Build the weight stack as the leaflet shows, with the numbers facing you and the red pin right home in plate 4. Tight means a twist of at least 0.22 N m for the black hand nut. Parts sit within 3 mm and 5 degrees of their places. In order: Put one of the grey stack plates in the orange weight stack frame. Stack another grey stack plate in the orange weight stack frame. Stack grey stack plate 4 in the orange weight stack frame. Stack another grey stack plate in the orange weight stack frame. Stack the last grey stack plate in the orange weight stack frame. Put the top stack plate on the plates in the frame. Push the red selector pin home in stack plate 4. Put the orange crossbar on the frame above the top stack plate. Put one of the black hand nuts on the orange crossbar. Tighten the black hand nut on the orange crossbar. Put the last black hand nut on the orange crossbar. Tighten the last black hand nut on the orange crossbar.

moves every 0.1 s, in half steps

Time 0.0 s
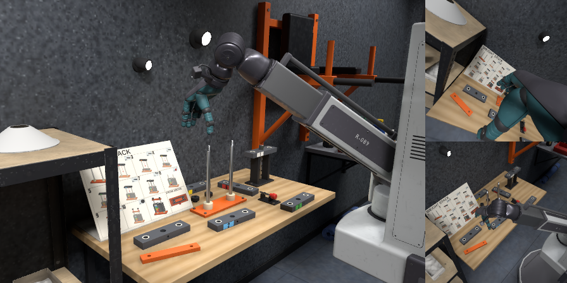C512 R494541482500600500438500579093t515490622i521603619m504605623r487605619l472601598e536504466

R500500504
R500496504
R500484504e498486498
R500470504e500470498
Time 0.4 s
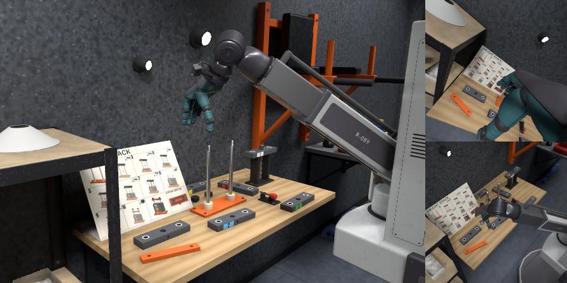C512 R494539482500600500438500579093t515490622i521603619m504605623r487605619l472601598e536503466

R500458504e500458498
R500448502e498450498
R500444502e498446498
R500448504e498448498
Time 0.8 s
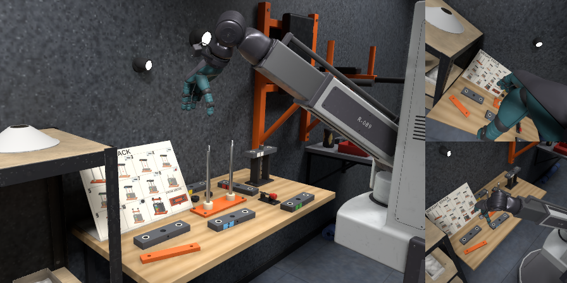C512 R494528482500600500438500579093t515490622i521603619m504605623r487605619l472601598e535492466

R500456504e500456500
R500460504e500460498
R500460504e500460498
R500454504e498456500
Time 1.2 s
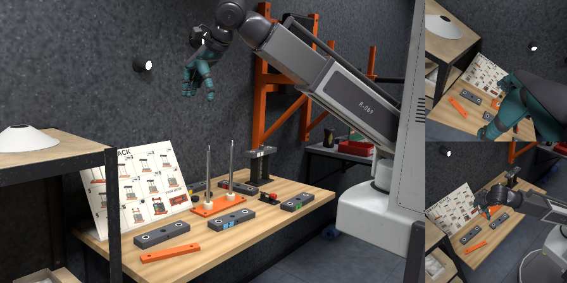C512 R494518482500600500438500579093t515490622i521603619m504605623r487605619l472601598e535483466

R500456504e498458498
R502462504e500462498
R502470504e500468498
R500484504
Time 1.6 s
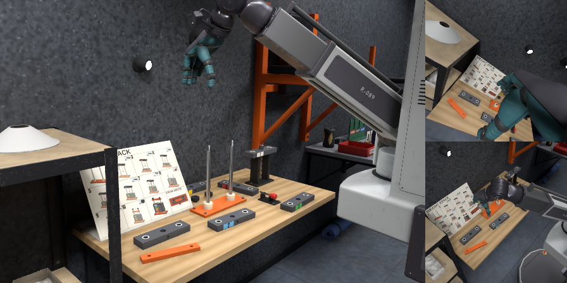C512 R494511482500600500438500579093t515490622i521603619m504605623r487605619l472601598e536474466

hold
hold
hold
hold
hold
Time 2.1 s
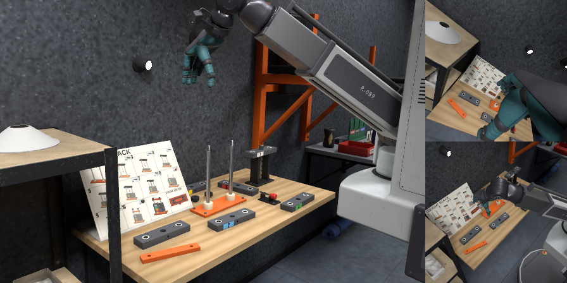C512 R494511482500600500438500579093t515490622i521603619m504605623r487605619l472601598e536474466

B501497500
B503490500
B507481500
B510471500
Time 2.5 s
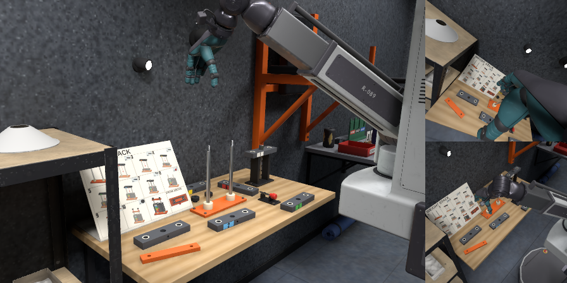C512 R498511487500600501438500579093t515490622i521603619m504605623r487605619l472601598e538474470

B513462500
B515454501
B518448501
B520443500
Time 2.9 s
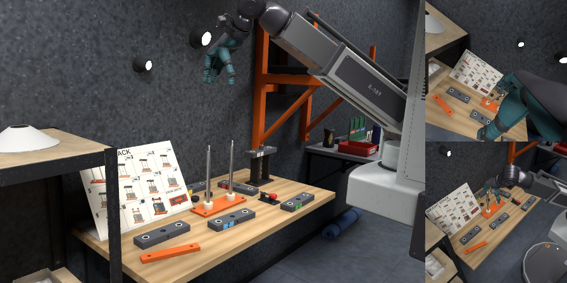C512 R510511505500600500438500579093t515490622i521603619m504605623r487605619l472601598e549474487

B521439500
B521437501
B521436501
B521437500
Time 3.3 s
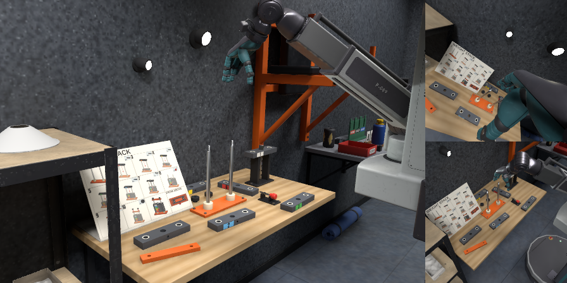C512 R523511527500600500438500578093t515490622i521603619m504605623r487605619l472601598e565474511

B521439500
B519445501
R498500500 B517450501
B515457500
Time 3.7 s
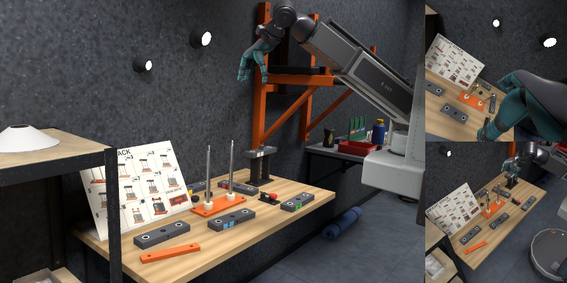C512 R539511550500600500438500578093t515490622i521603619m504605623r487605619l472601598e578474532

B512464500
B509473500
B506482500
hold
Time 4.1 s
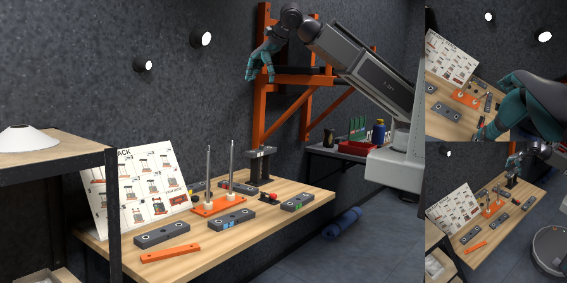C512 R545511560500600500438500578093t515490622i521603619m504605623r487605619l472601598e586474543

hold
hold
hold
hold
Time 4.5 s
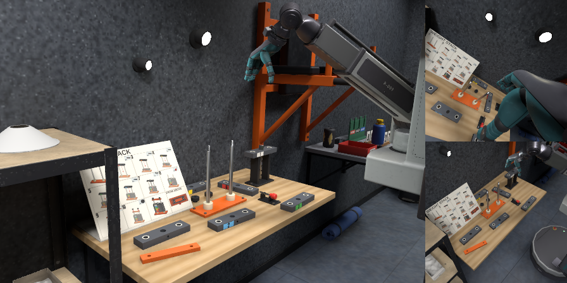C512 R544511559500600500438500578093t515490622i521603619m504605623r487605619l472601598e586474543

R501500512500502500500t500501500i500499500m500499500r500499500l500499500
R497510518500506498500t500505500i500496501m500495500r500495500l500497502
R490544539500516496500
R483578561502526496500t500505500m500495500r500496500
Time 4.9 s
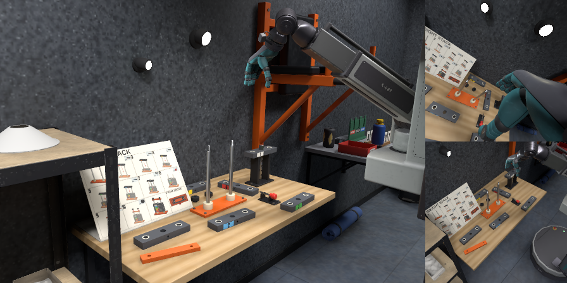C512 R543518565502600500445501583091t515495622i521600620m504601623r488601620l472599600e583477546

R474592570502532496500t500504500m500495500r500496500l500498501
R464590570502534496500t500504500r500496500l500497502
R452584573502534494500t500501500i500503499m500499500
R444578573502534494500t500508501i500499501m500498500
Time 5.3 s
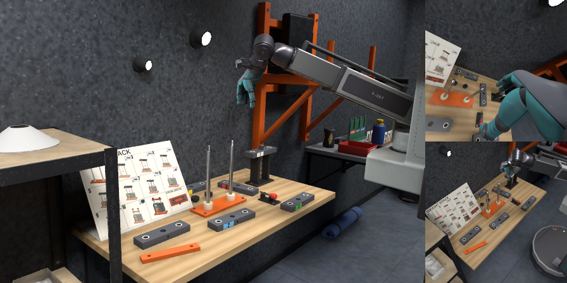C512 R534537580506600500468502595086t515498622i521601620m504597623r488596620l472596602e570493555

R438572576502536494500t500501500i500502500m500499500
R434568576502538496500i500498501
R430568578500538496500i500497501
R434568580500536494500i500496501
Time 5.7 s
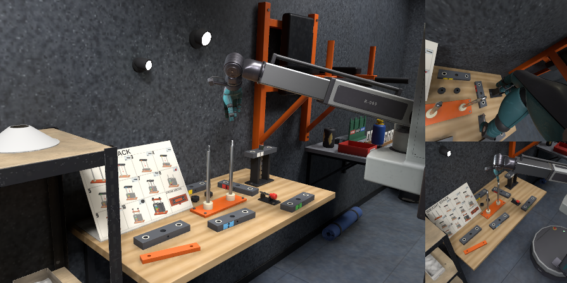C512 R520553596511599498496503600083t515500622i521599621m504596623r488596620l472596602e547506566

R444570583500536494500t500502500i500499500m500499500
R457574585500534496500t500499500i500498501m499500500
R473580584498532496500t500499500m500501500
R487586583498528496500t500499500m500501500
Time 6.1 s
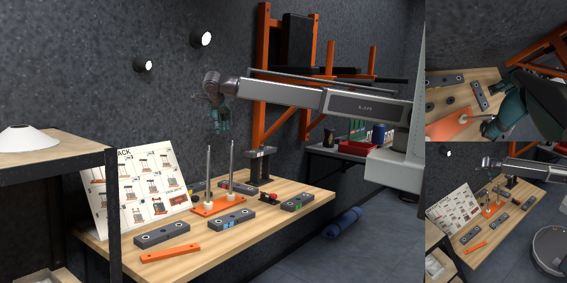C512 R512570614514599493521503598082t515499622i521596621m504596623r488596620l472595602e529519583

R506590580498524498500
R522592577500520498500
R534592572500518496500
R542590566498514496500
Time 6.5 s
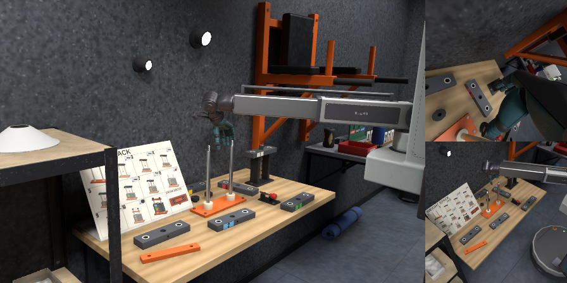C512 R517590629515598490536504593082t515499622i521596621m504596623r488596620l472595602e527537599

R547590561498512498500
R551592559498510498500
R553592555500510498500
R553594551500508498500
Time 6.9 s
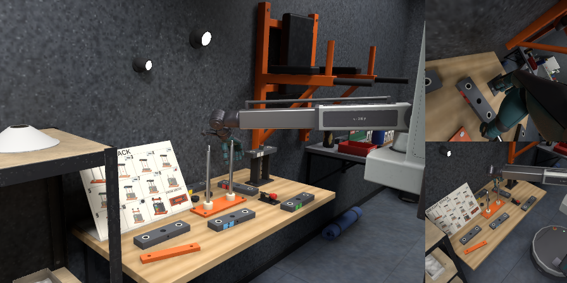C512 R528611642516598488543504590082t515499622i521596621m504597623r488596620l472595602e534555612

R551592545500506498500
R544586538498504500500
R531570526500504500500
R517548513
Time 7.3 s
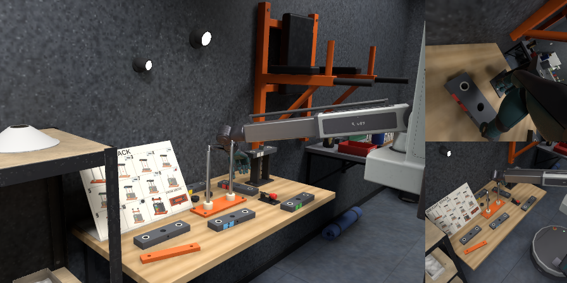C512 R536628648516598487546505589082t515499622i521596621m504597623r488596620l472595602e541571619

R506524506
hold
hold
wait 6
R500498504
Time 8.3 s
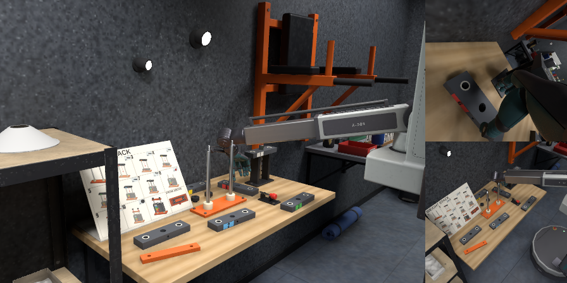C512 R537630648516598487546504589082t515499622i521596621m504597623r488596620l472595602e542574620

hold
hold
hold
R500512498498498500500t500503500i500497501m500497500r500497500l501497501
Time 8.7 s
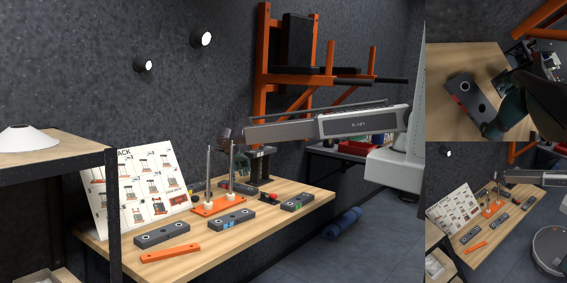C512 R536630649516598487546504589082t515499622i521596621m504596623r488596620l472595602e542574620

R498524496t500504500i500495501m500495500r500496500l501496502
R496534498t500504500m500495500r500496500l500497501
R498542500t500504500i500496501m500495500r500496500
R500542500t500503500i500495501m500495500r500496500l500497501
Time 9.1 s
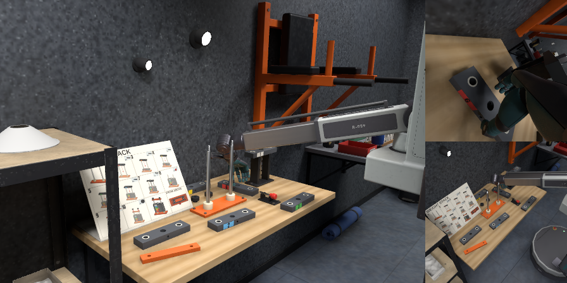C512 R536638648516598486546505589071t515504622i521590623m504590623r488591620l472592603e541580619

R500534500t500503500i500493501m500495500r500496500l500496501
R500524502t500503500m500495500r500496500
R502514502t500503500i500497500m500495500r500496500l500499500
Rt500503500m500495500r500496500l500502500
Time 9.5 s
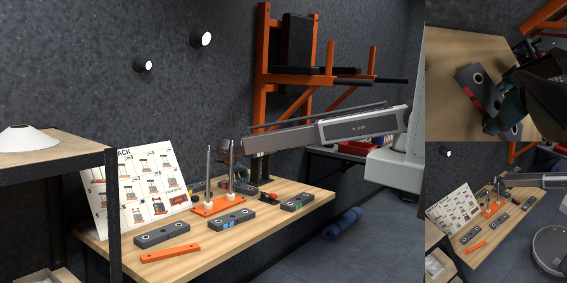C512 R536642648516598486545505589062t515507622i521584623m504585623r488587620l472588604e541585619

Rt500503500i500499500m500495500r500496500l500503499
Rt500504500i500497500m500495500r500496500l500502500
Rt500499500m500495500r500495500l500498501
Rm500495500r500495500l500496501
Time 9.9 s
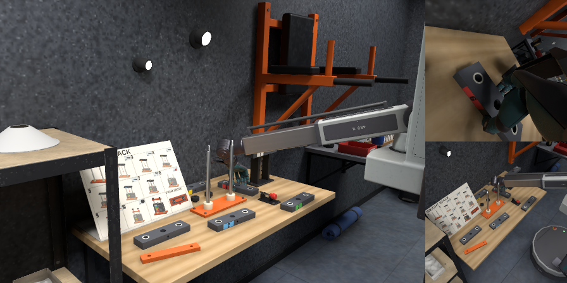C512 R536642648516598487545505589057t515508622i521583623m504578623r488581620l472589604e541585619

Ri500497500m500495500r500495500l500496501
R500502502i500497500m500495500r500495500l500497501
Ri500497500m500498500r500495500l500501500
Ri500497500m500500499r500495500l501500500
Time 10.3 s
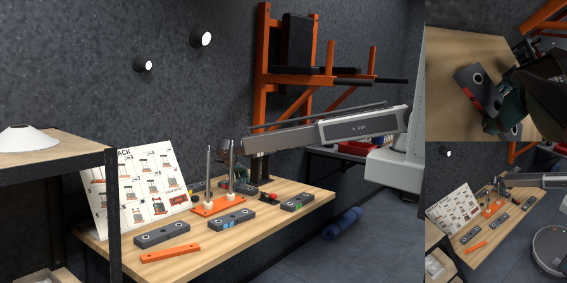C512 R536642648516598487546505589056t515507622i521582623m504575623r488575620l472587605e541585619

Ri500497500r500494500l501497501
Rr500494500
Ri500496500r500499500
Rm500501501l500496501
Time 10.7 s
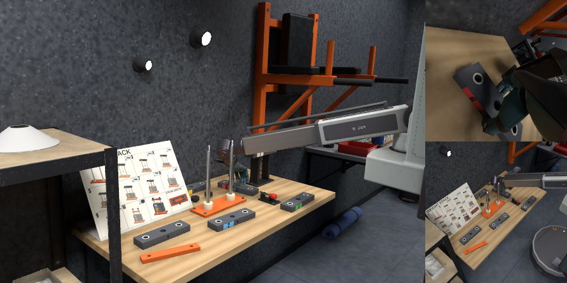C512 R536642648516598487546505589056t515507622i521581623m504576622r488572620l473584606e541585619

Rl500496501
Ri500496500l500495501
Rl500495501
Rl500496501
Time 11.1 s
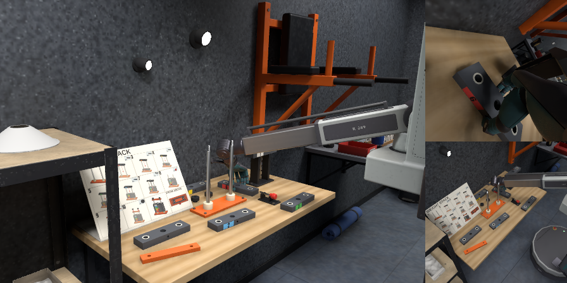C512 R536642648516598487546504589056t515507622i521580623m504577623r488573620l473577607e541585619

Rl500495501
Rl500495500
Rl500495500
Rt500509499i500498500m500497499r500500499l500501500
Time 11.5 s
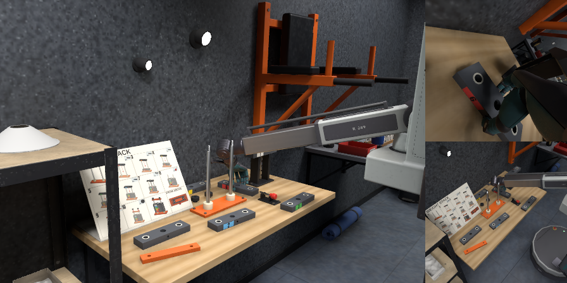C512 R536642648516598487546504589056t515507622i521580623m504577623r488573620l472571608e541585619

Rt501522497i500491499m500493498
Rt502533493i500484498m500490497r500498499
Rt500532492i500482498m500489497r500494499
Rt500533491i500478497m500486497l500499500
Rt500533490m500485497l500496500
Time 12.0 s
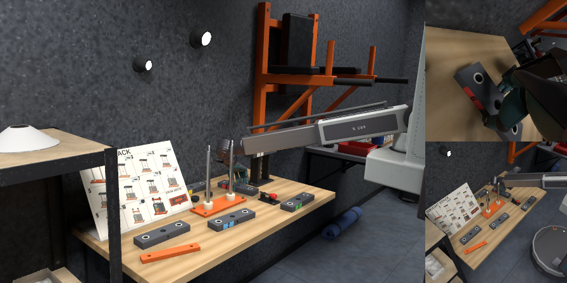C512 R536642648516598487546505589049t517513623i520579623m504575623r487573619l472574608e541585619

hold
Rt499534490
R502500502
R502498502
R502494502
R502490502
R502482502
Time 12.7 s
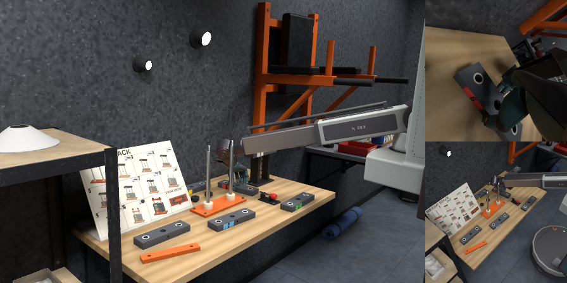C512 R536642648516598486546505589049t517513623i521578623m504574623r487572619l472571608e541584619

R502466502
R500448502t498534489
R498424500500498500500t501535489i500480497m501487496r501496499
R494396500498496500500
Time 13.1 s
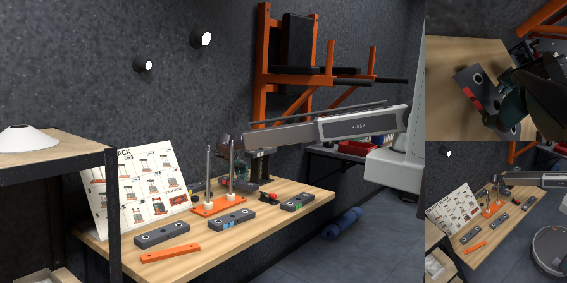C512 R535634648516598487545505589049t517513623i521578623m504575624r487573619l472571608e541577619

R488382499498494500500
R482388499500492500500
R488426499
R496466500
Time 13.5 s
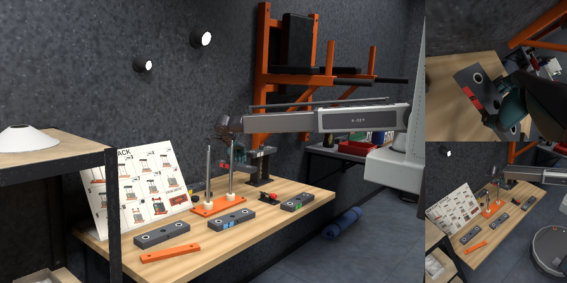C512 R532614647517598487541505591049t519513623i521578623m505575624r488573619l472571608e539560618

hold
hold
hold
hold
hold
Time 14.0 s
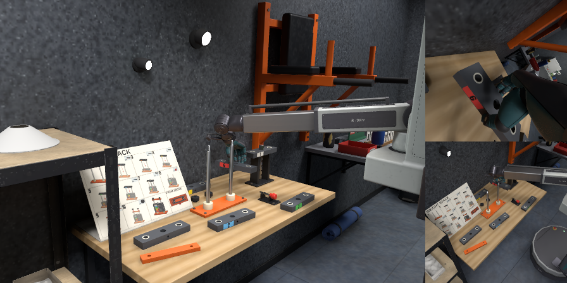C512 R532614647517598487541505591049t519513623i521578623m505575624r488573619l472571608e539560618

R478458493498486498500
R453432485498472498500
R441430475500466500500
R444446471500464500500
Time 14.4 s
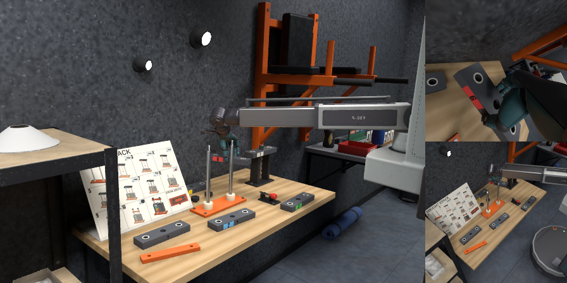C512 R523605644520598491522505597049t519513623i521579623m505575624r488573619l472571608e535553614

R454442468498462498500
R464428466498462498500
R476410461500462500500
R482404457500462500500
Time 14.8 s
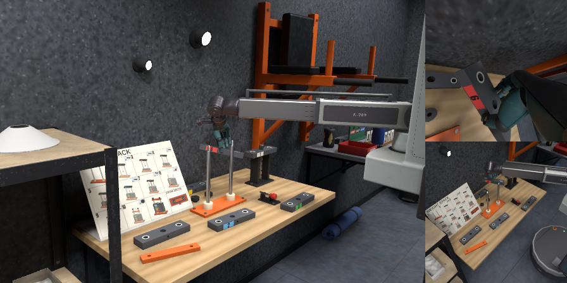C512 R515590636524597497494505600041t518517622i522576623m504570623r488569618l472571608e533541605

R489402453500462498500m500484495r500498500
R493426450498462498500t501522492i499485497m500489498l500498500
R495442450498462500500t500509498i500490498m500491499l500494500
R498454458500468500500t497482509i500511503m500506503r499501501l500497500
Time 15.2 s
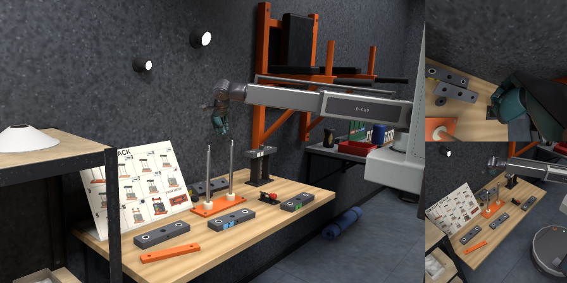C512 R513573625524597504466505594000t518548614i521557621m504555619r488567618l472567608e538526594

R501476480t497484509i501509503m500507504r499498501l500495500
Rt498490507i500504502m500503503l500495500
Rt499501502i500497500r500496500
R500500502500500500500t500505501i500494499m500495500r500495500l500496500
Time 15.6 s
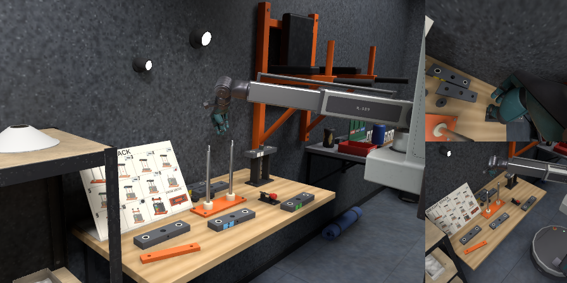C512 R514572624524597505462504593010t515536622i521562623m504560623r487565619l472562608e540524592

Rt500505500i500495499m500495500r500495500l500496500
Rt500504500i500495499m500495500r500495500l500496500
Rt500505500i500496499m500495500r500495500l501495499
Rt500503500m500496500
